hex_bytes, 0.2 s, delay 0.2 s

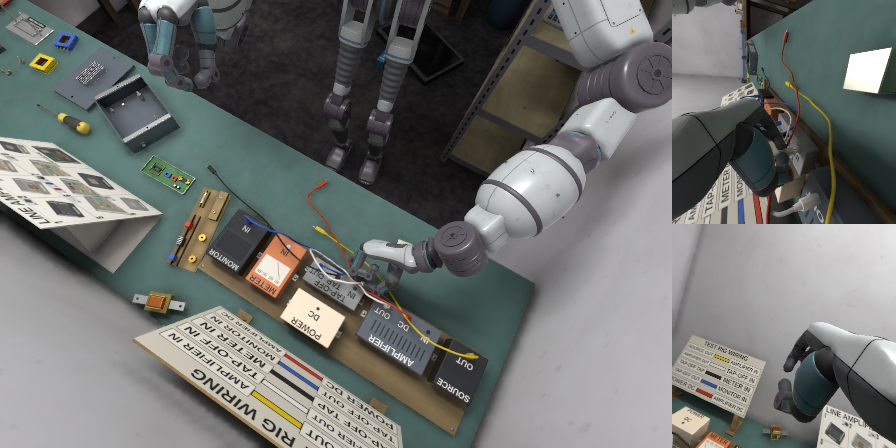R -211 416 362, 4 73 -68, -36 -63 -69, 5, tips 24 40 133, 26 77 135, 9 54 93. L 77 771 113, -45 67 -59, 75 -8 -66, 0, tips 25 -44 133, 28 -70 135, 9 -56 78. Base. Camera 1650, 2 94 33, 100 -3 0

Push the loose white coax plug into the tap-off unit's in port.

800800800800800800F4F8008008008008008008008008007EB7E8817800800800FFF800800800800800800800800800800800800
